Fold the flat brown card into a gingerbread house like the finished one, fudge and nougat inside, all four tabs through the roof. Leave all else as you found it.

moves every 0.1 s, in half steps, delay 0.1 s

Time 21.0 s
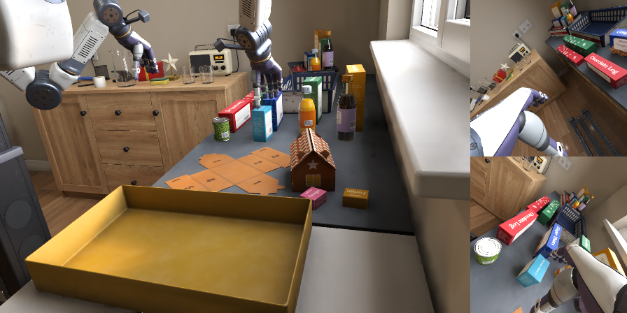C523 R515562502500600500531500595096t515488623i521606624m504606625r487607622l472604602e508460417 L422539537500600500469500405096t515512623i521394624m504394625r487393622l472396602e349542514

hold
B500500498
B501500493
B502500486
B502500479
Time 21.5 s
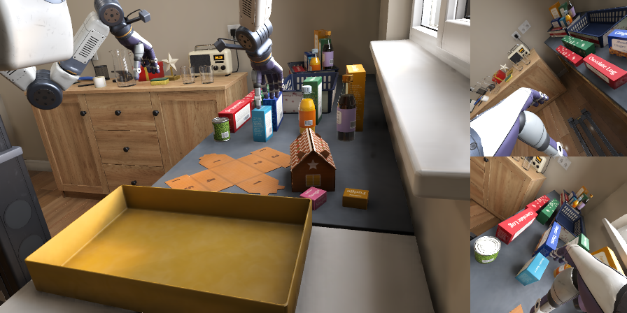C523 R515562501500600500532500595096t515488623i521606624m504606625r487607622l472604602e508460416 L423539537500600500468500405096t515512623i521394624m504394625r487393622l472396602e350541514

B503500471
B504500465
B504500459
B505501452
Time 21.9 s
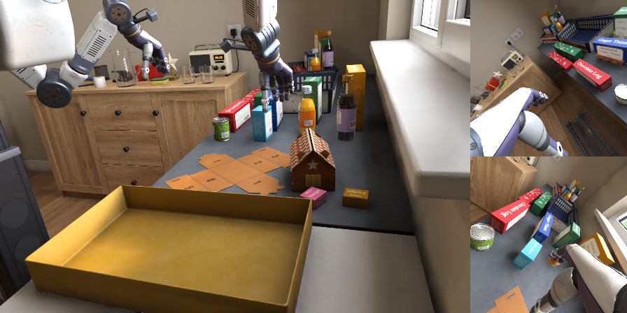C523 R521562488500600500541500591096t515488623i521606624m504606625r487607622l472604602e506460405 L433539533500600500459500409096t515512623i521394624m504394625r487393622l472396602e356541517

B506501446
B507501441
B507502436
B508502433
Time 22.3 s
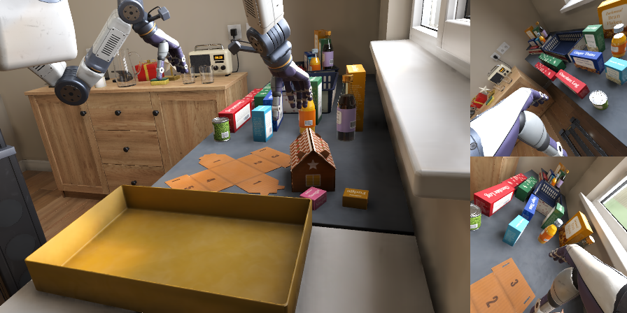C523 R528562464500600500556500583096t515488623i521606624m504606625r487607622l472604602e500460386 L449539523500600500444500417096t515512623i521394624m504394625r487393622l472396602e370541520

B509502429
B509503426
B509504422
B509505419
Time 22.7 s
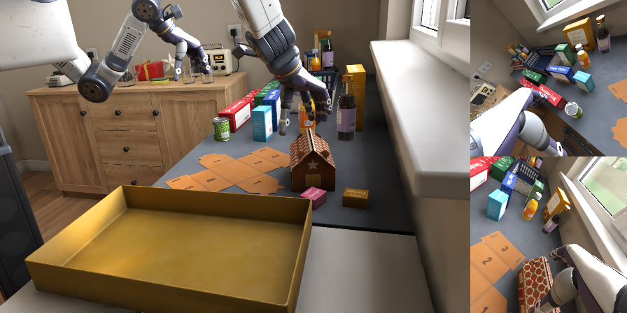C523 R530562432500600500573500568096t515488623i521606624m504606625r487607622l472604602e486460363 L466539507500600500427500432096t515512623i521394624m504394625r487393622l472396602e388541522

B509506418
B510506417
B510507416
B508508417
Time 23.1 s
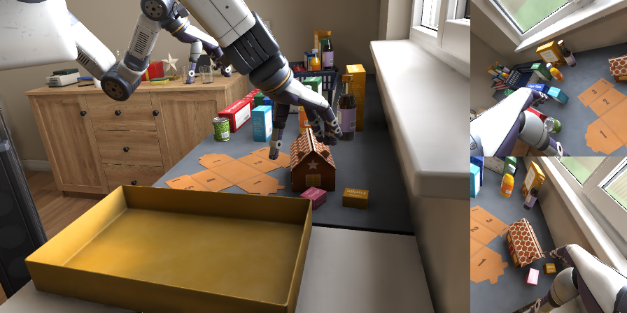C523 R524562401500600500586500551096t515488623i521606624m504606625r487607622l472604602e463460341 L478539489500600500414500449096t515512623i521394624m504394625r487393622l472396602e407541520

B507508419
B507508420
B507508420
B506508423
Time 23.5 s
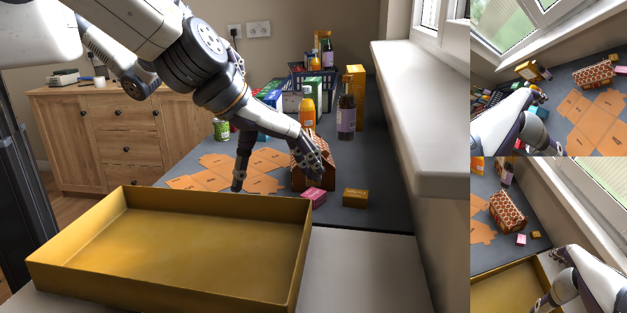C523 R508562370500600500596500528096t515488623i521606624m504606625r487607622l472604602e434460327 L486539466500600500404500472096t515512623i521394624m504394625r487393622l472396602e425541513

B504508427
B503508431
B503507436
B503506440
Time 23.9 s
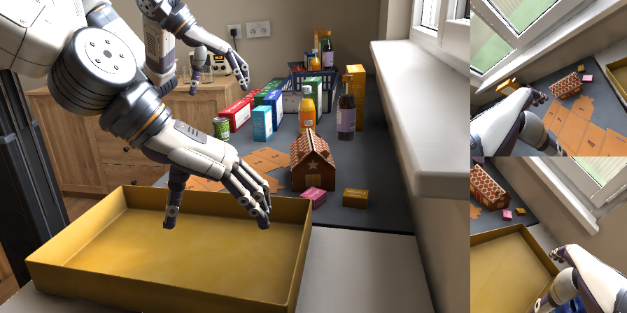C523 R487562346500600500600500505096t515488623i521606624m504606625r487607622l472604602e405460320 L487539444500600500400500495096t515512623i521394624m504394625r487393622l472396602e438541504

B502506445
B502506450
B502505456
B500504463
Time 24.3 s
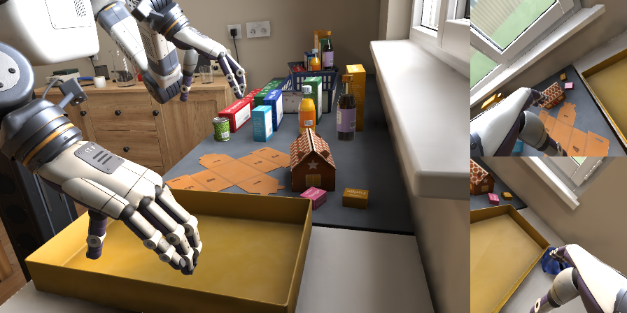C523 R465562329500600500599500486096t515488623i521606624m504606625r487607622l472604602e382460320 L483539426500600500401500514096t515512623i521394624m504394625r487393622l472396602e446541495

B500503470
B501502476
B500501483
B500501490
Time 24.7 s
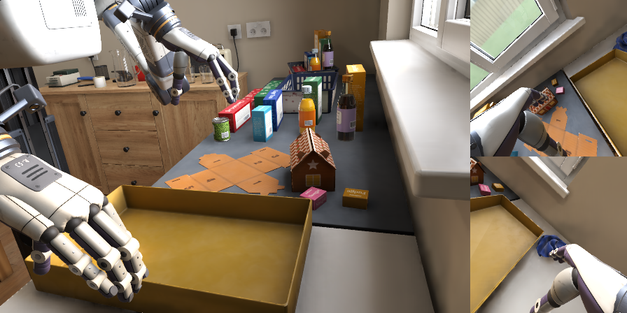C523 R454562324500600500598500478096t515488623i521606624m504606625r487607622l472604602e368460321 L480539419500600500402500522096t515512623i521394624m504394625r487393622l472396602e449541490

hold
hold
hold
hold
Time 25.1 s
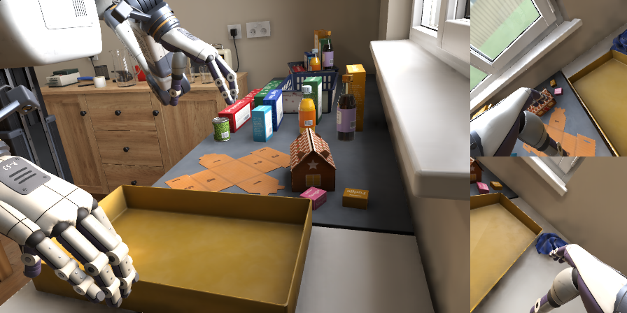C523 R452562323500600500597500477096t515488623i521606624m504606625r487607622l472604602e366460322 L479539417500600500403500523096t515512623i521394624m504394625r487393622l472396602e450541489

hold
hold
Li499500500m500510500r500504501
Li497500500m500534493r500524499l501512505
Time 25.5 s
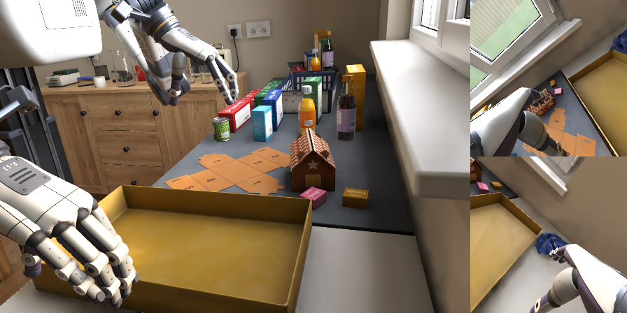C523 R452562323500600500597500477096t515488623i521606624m504606625r487607622l472604602e366460322 L479539417500600500403500523096t515512623i521394624m504394625r487393622l472396602e450542489

Li495500500m501554471r501557481l505543504
Li495500500m502547457r502558455l507562480
Lm502525463r503536451l505548456
Lm501507481r501510470l502519460
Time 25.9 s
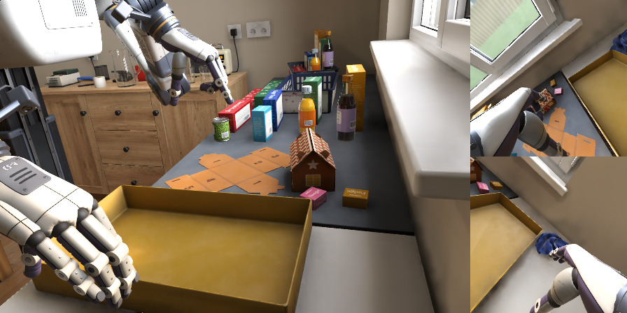C523 R452562323500600500597500477096t515488623i521606624m504606625r487607622l472604602e366460322 L479539417500600500403500523075t515512623i516395624m505449597r489451601l476442604e450542489

Lm500502493l501501477
Lm500500495r500500498l501500495
Lm500500496r500500498l501500498
Ll500500498
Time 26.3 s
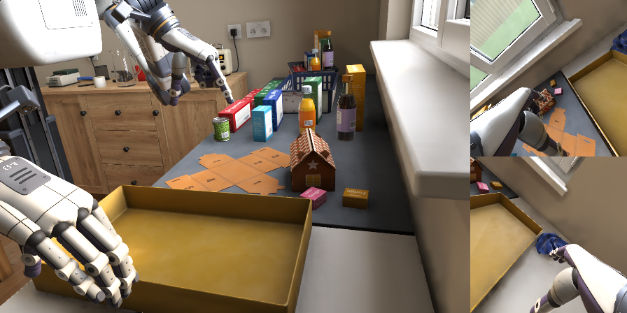C523 R452562323500600500597500477096t515488623i521606624m504606625r487607622l472604602e366460322 L479539417500600500403500523072t515512623i515395624m506456576r490461571l479462562e450542489

Lr500500498l500499497
Lr500500498
Ri499500500m500496500
Ri497500500m500476497r500484501l500495502 Lr500500498
Ri496500500m501450480r500456492l502471507 Lr500499499
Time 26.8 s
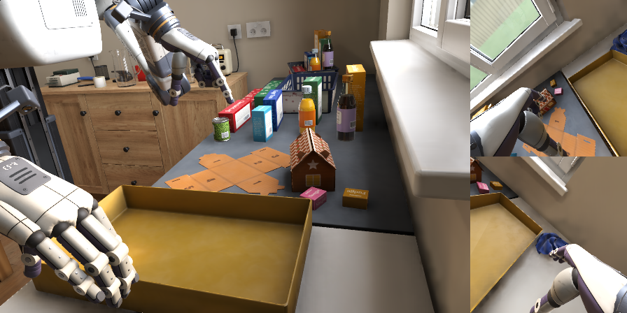C523 R452562323500600500597500477096t515488623i520606624m504603625r487606622l472604602e366460322 L479539417500600500403500523072t515512623i515395624m506456574r490461568l479461560e450542489

Ri495500500m502446456r502439465l506443491 Lr500499499
Rm502468457r503454448l507443463
Rm501489475r502481460l504469453
hold
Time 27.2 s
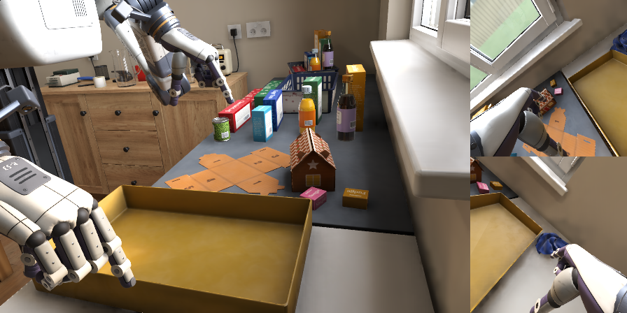C523 R452562323500600500597500477072t515488623i515605624m506546585r489542588l478545592e366460322 L479539417500600500403500523072t515512623i515395624m506456574r490460567l479461559e450542489

Rm500499495l500500491
Rr500500498l501500498
Rr500500498l501500498
Rr500500498
